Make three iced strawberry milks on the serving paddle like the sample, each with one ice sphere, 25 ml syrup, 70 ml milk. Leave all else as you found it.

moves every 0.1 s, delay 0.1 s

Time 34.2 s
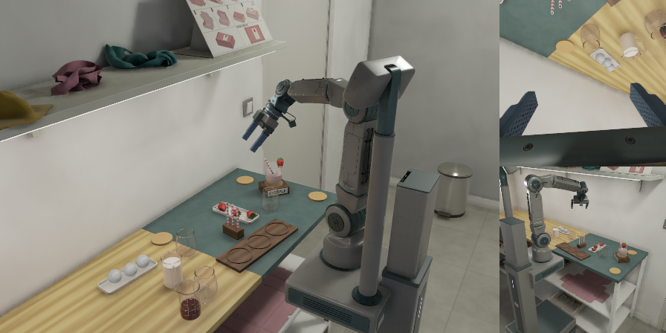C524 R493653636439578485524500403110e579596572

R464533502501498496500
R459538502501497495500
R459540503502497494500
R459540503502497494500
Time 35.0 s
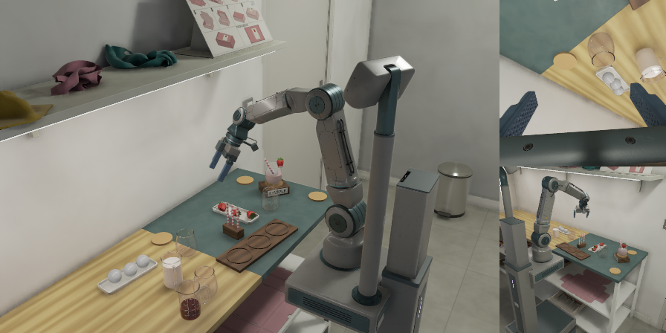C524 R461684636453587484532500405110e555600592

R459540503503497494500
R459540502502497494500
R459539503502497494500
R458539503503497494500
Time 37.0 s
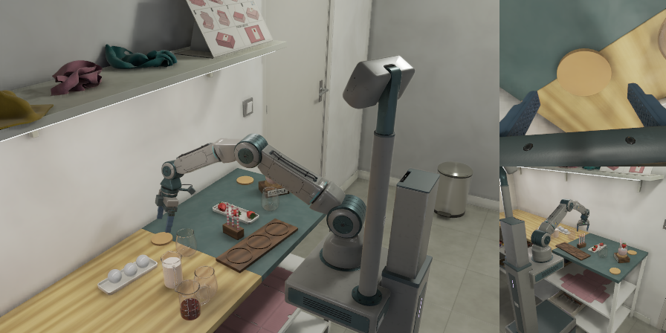C524 R409739637477597489544500410104e497646609

R493529496
R495522498e492515497
R496516499
R497508499
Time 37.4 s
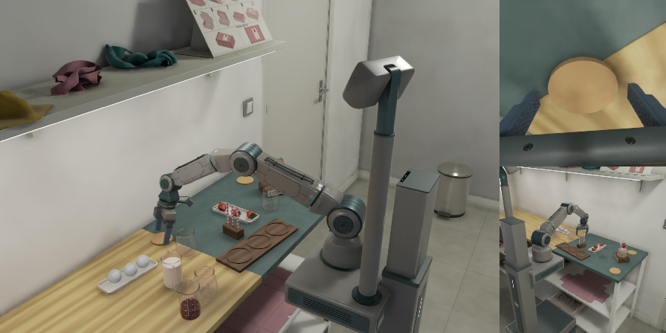C524 R407750635477597489544500410104e493654609

hold
hold
hold
R501500500500500500475
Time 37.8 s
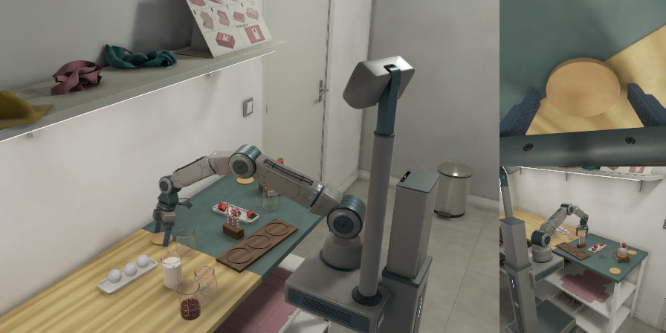C524 R406752635477597489544500410104e492656609

hold
hold
hold
R500498500
R500491500
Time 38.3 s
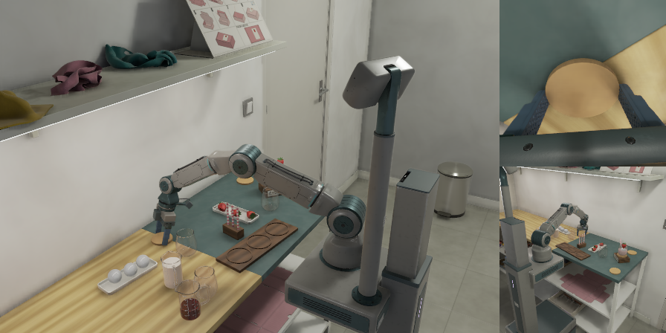C524 R406752635477597489544500410083e493656609

R500482500
R502468499
R504457498500499500500
R509450495500496500500
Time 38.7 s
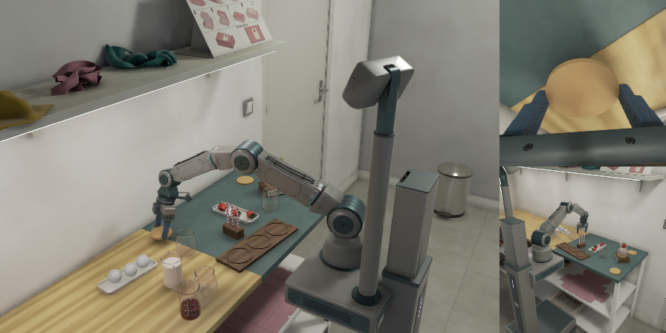C524 R406742635477597489544500410083e494652608

R515450493500493500500
R524456489500490500500
R533464484500488500500
R541476479500487500500
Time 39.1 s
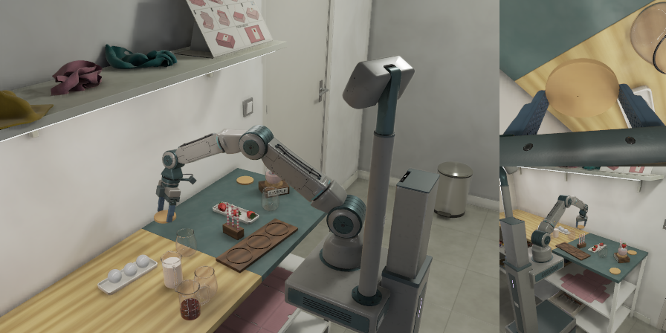C524 R414723632477596486554501416083e502638606

R547486477500486499500
R549493476500486499500
R549496477500486499500
R549498477500487499500
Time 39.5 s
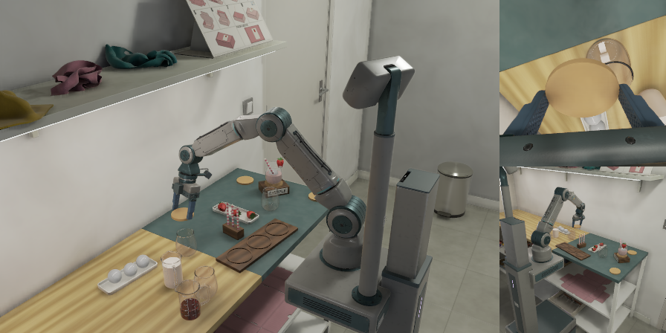C524 R433717623480597483569501428083e516621603

R549500476500487499500
R549505476500487500500
R548509477500486500500e526482489
R547515478500486499500
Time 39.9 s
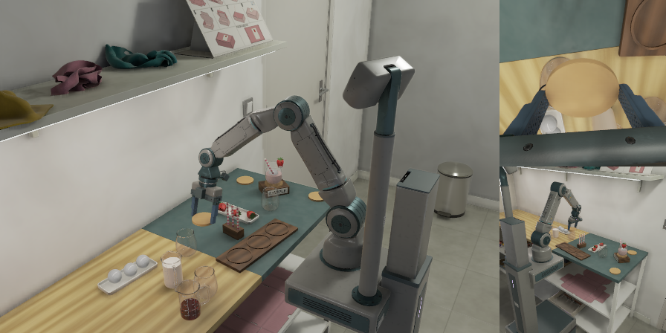C524 R454718613484597480582501442083e530611600

R545520478500487499500
R542527480500487499500
R540531482500488500500
R534535484500490500500
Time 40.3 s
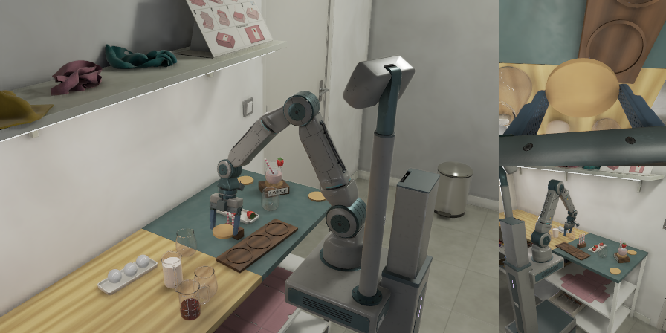C524 R473727605489597477591501459083e537606598

R529535486500493500500
R519530491
R510523496
R503512499
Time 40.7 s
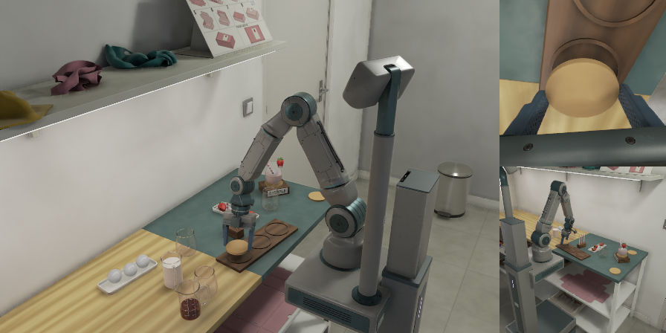C524 R483740601490597476594501467083e536608601

hold
hold
hold
hold
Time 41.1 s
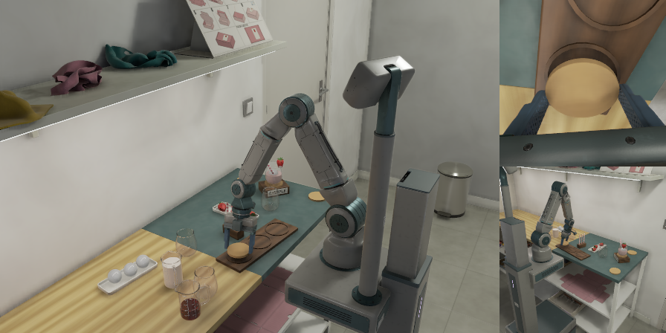C524 R484742600491597476594501466083e534609603

hold
R499500501
hold
R500500500
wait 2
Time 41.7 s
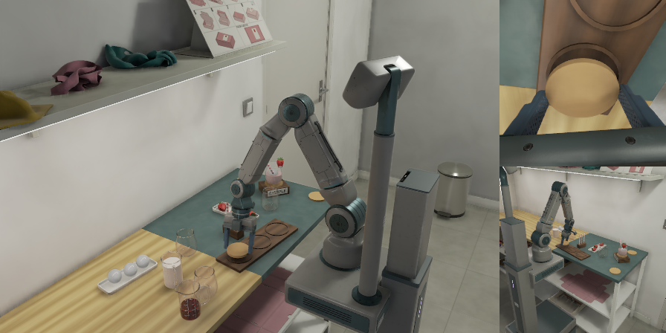C524 R483742601491597476594501466083e534609603

R501505500499499500500
R501510501499499499500
R501512501
R501510500
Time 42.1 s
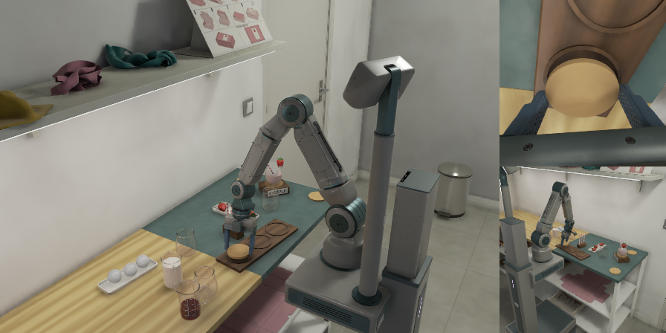C524 R484744601491597475594500467083e533611604

R502506500
R501502500
hold
hold
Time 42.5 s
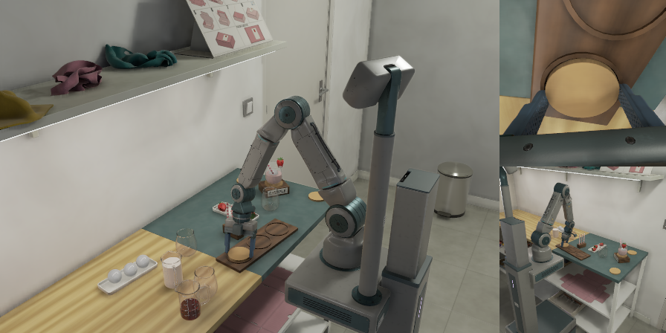C524 R484747601492597476594500467083e531612606

hold
R500500500500500500521
hold
hold
hold
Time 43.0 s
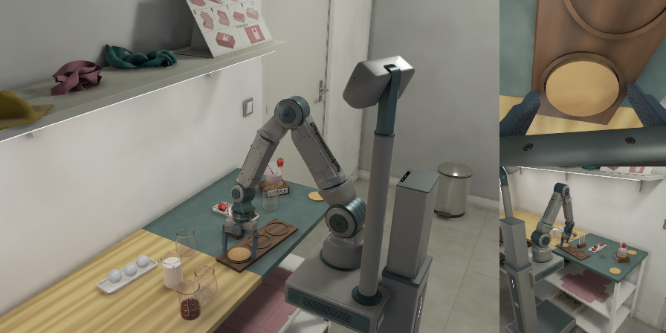C524 R484747601492597476594500467104e531612606

R500498500
R501491500
R504482501
R516472502500501500500
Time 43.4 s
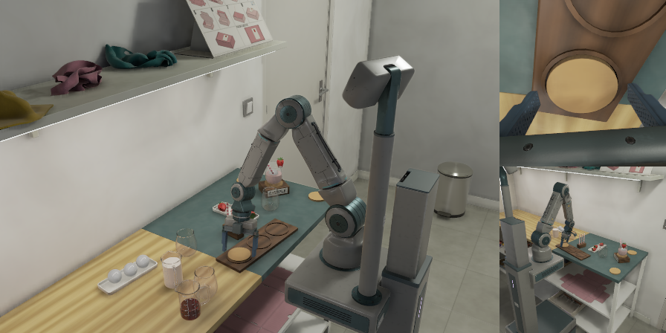C524 R484745601492597476594500467104e532611605

R530467503501502499500
R541469505503504499500
R546474508504506498500
R548480516504508497500
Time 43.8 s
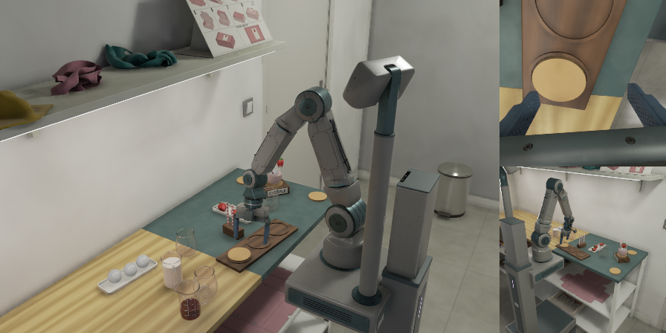C524 R497732603491597479593500463104e546603597

R548485525505509497500
R545490532506509497500
R543493537506509496500
R540496541505510496500
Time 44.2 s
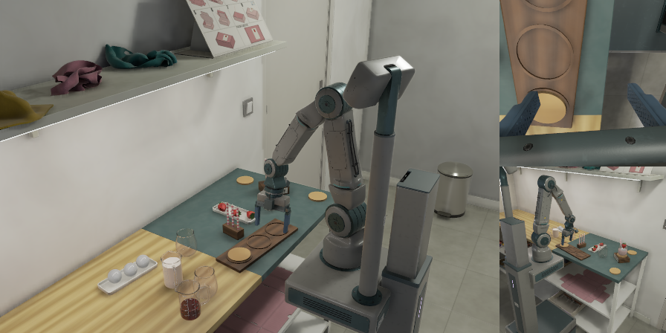C524 R516726614492599487588500452104e561598588

R539497543505510496500
R538498545506510495500
R537499546506510495500
R535501547505510495500
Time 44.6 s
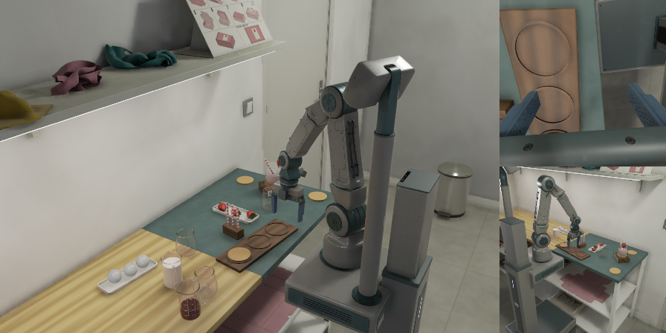C524 R532725632497600495580500440104e565597588

R535501547505509495500
R534501548505509495500
R533501549505510495500
R531502550505510495500
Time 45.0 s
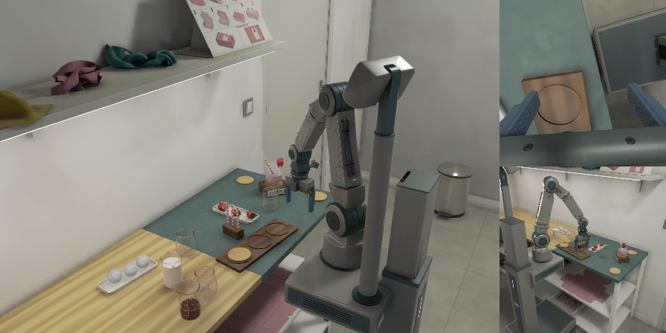C524 R545725651502600502571500430104e564598595

R529503551505510495500
R527504551505509494500
R525505552504509494500e486514533
R522505552504510494500
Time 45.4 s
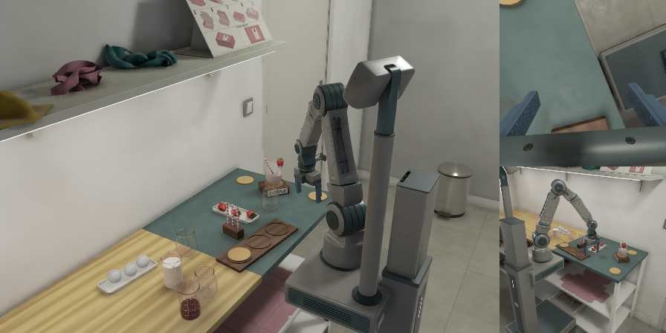C524 R557726673510599507561499421104e561602607

R520506553504510494500
R518506553504509494500
R516507554503508495500
R512508553503506496500
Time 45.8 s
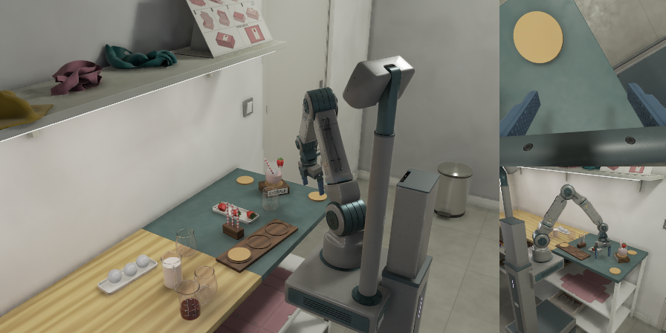C524 R564729695519598510549499413104e555610621

R511508550502505497500
R508507539
R504505527501501499500
R501502513
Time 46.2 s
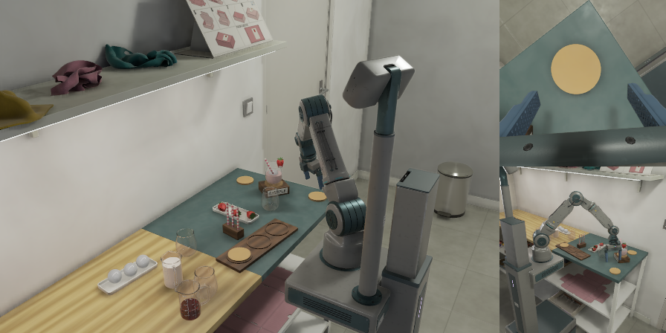C524 R568732713523597510544499410104e553620635

hold
hold
hold
R500500500
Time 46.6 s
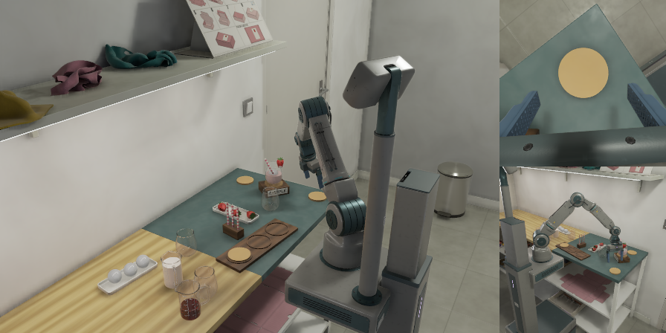C524 R567732715524597511544499410104e553622638

hold
R501503500
R502508501
R505517502
R508526504
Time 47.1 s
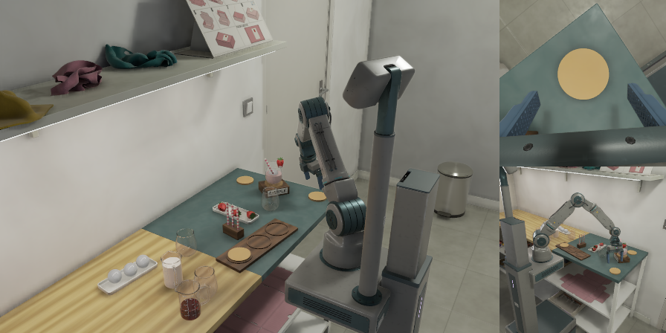C524 R568735716524596511544500410104e553623638

R510532504
R508532504500500501500
R506526503
R505518502
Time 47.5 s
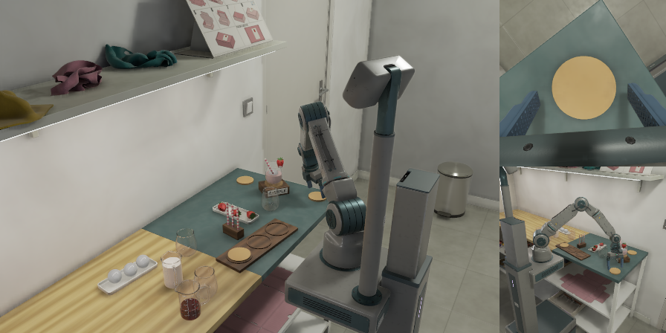C524 R572747717523597511544500410104e553629645

R503511501
hold
hold
hold
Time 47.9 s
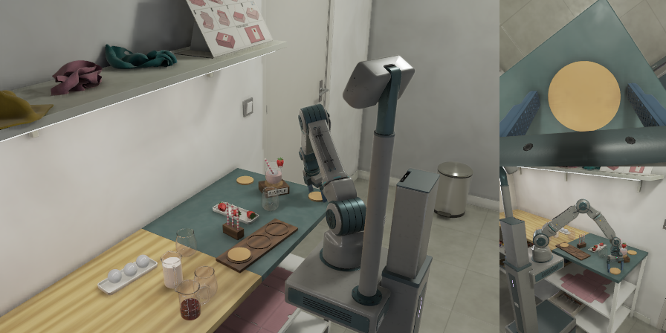C524 R573751718523597511544500410104e554632648

hold
R500500500500500500475
hold
hold
hold
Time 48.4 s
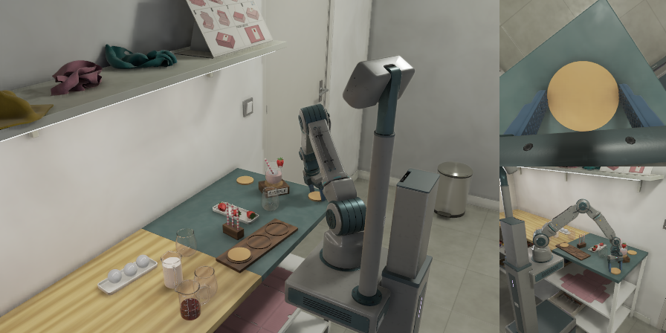C524 R573751718523597511544500410083e554632648

R499496498
R497488495
R489482486500501500500e489485484
R479481472500502500500e482479475
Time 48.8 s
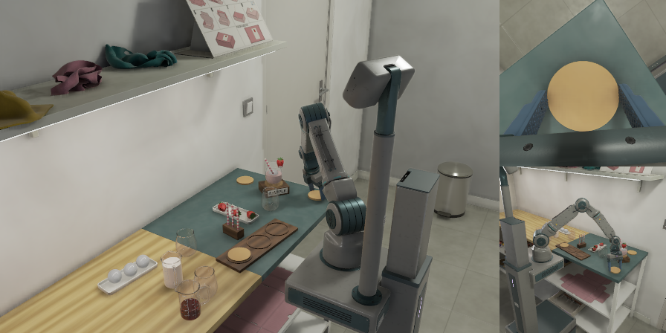C524 R572748716523597511544500410083e554631646

R470484460500504500500e479476469
R467487455500505499500
R465490454500506499500
R464493454499506500500
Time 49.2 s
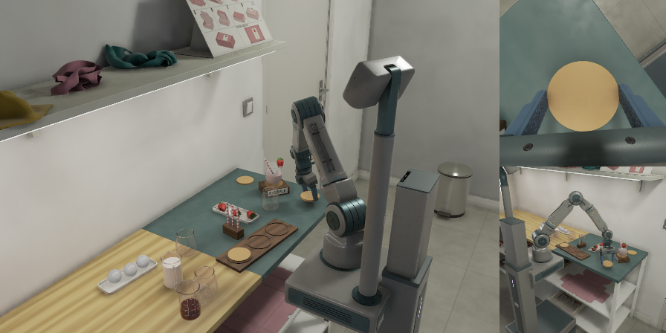C524 R560742700524596511539500408083e546622634

R465494453499506500500
R466494453499506500500
R465495453500506500500
R465495453500506500500
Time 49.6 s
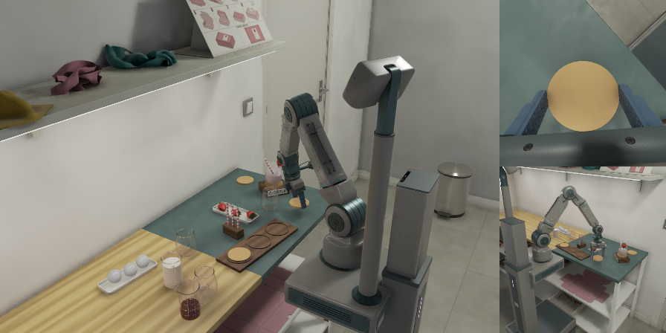C524 R546739680525596508530500405083e539615620

R465496454499506500500
R465497454499506500500e487492469
R465500454500505500500
R466503455500504500500
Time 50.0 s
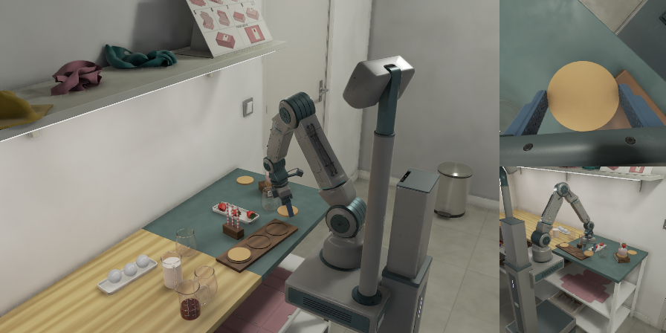C524 R532737660526596506522500402083e535611607

R472507463499503500500
R481511476
R490511487
hold
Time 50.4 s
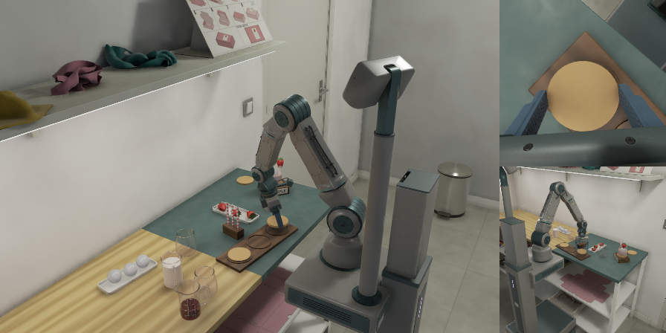C524 R523741647526596505519500402083e530610599

hold
hold
hold
R500507500
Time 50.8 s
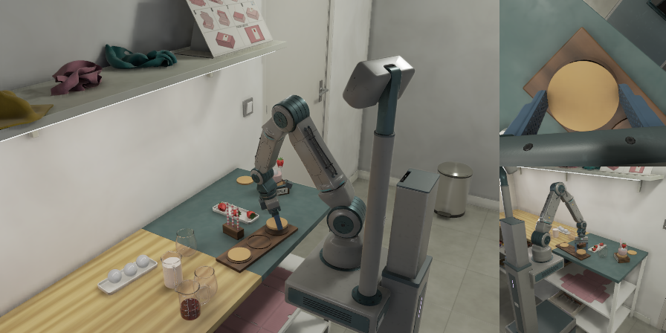C524 R522741646526596505519500402083e529611599

R500513500
R500514500
R500511501501500501500
R501506500
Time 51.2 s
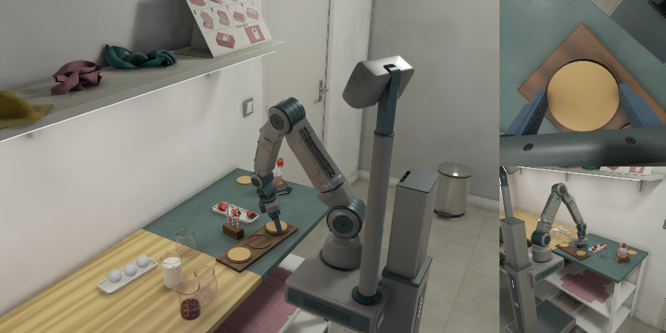C524 R522746646526596505519500402083e526613601

hold
hold
R500500500500500500521
hold
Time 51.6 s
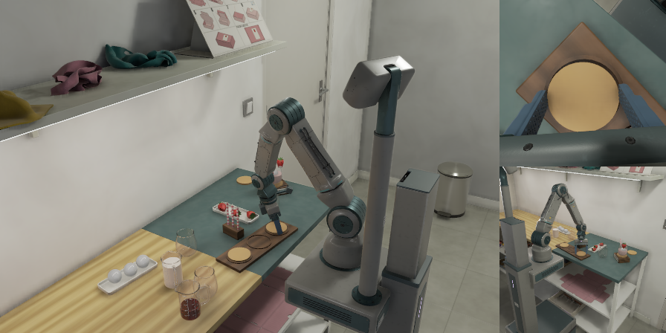C524 R522747646525597506519501402084e525614601

hold
hold
R500496500
R500488501
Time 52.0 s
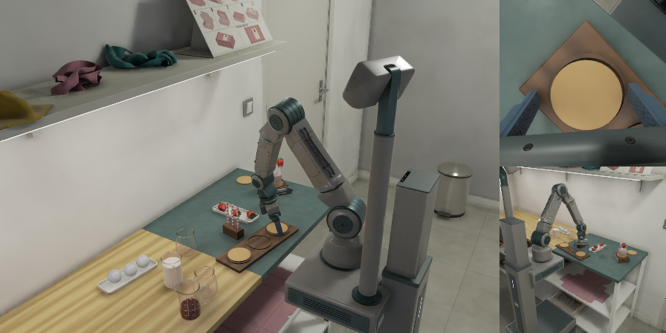C524 R522747646525597505519501402104e526614601

R496479509500499499500
R490473523500496498500
R485472535501492497500
R484476541501488495500
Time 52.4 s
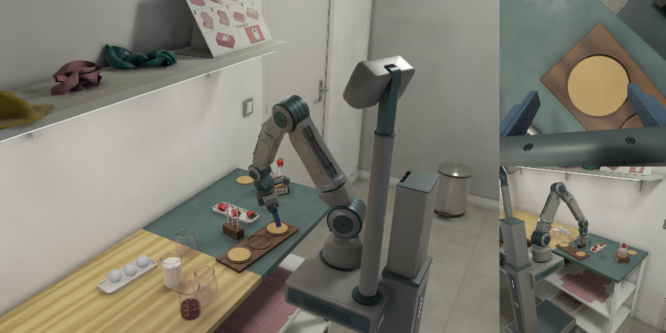C524 R519738652527596506523500403104e529611600

R483481542502485494500
R483485541503483493500
R484486541503483494500
R484488541503483494500e486513508
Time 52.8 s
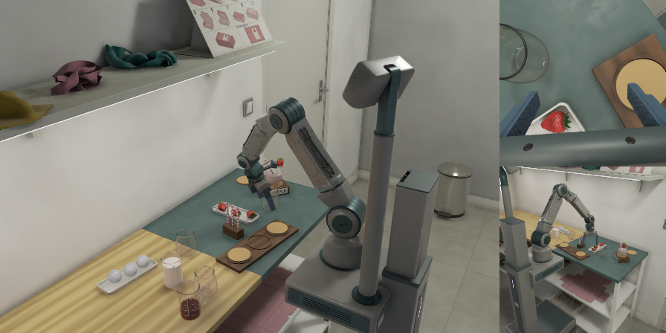C524 R512730669532593516543500410104e526614603

R484490542504483494500
R483491543505482494500
R484492543505482494500
R485494544505483495500
